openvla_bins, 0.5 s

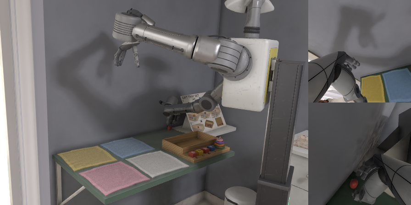R 117 157 2144, -28 88 38, 63 -14 77, 40, tips 14 23 134, 26 79 136, 7 79 135, -11 43 71. L -135 -204 1538, -4 98 21, 87 14 -47, 104, tips 9 10 133, 25 -112 135, 6 -113 135, -11 -113 131. Base. Camera 669, 4 -98 -22

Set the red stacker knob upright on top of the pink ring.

131 130 132 129 129 127 98 128 128 128 128 128 128 128 128 128 128 128 128 128 128 128 128 128 128 255 128 128 128 128 128 128 128 128 128 128 128 128 128 128 128
